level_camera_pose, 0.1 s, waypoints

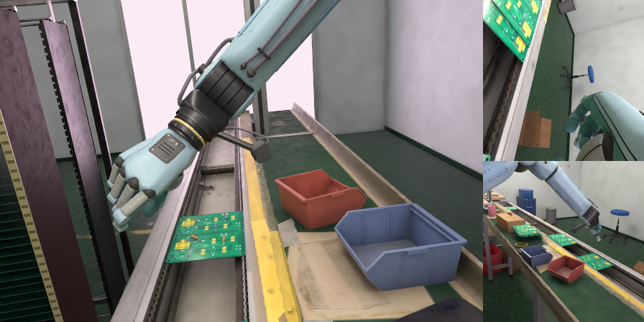R -176 221 465, -57 81 12, -34 -11 -93, 20, tips 17 22 106, 17 72 107, 7 44 74, -10 41 66, -21 39 60. Camera 302, -3 30 95, 100 10 0
R456555366443581512466489407020t500500500i500500500m500500500r500500500l500500500

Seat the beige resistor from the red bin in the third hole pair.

R462556370441580497495493400021i500499500r500499499l501500499
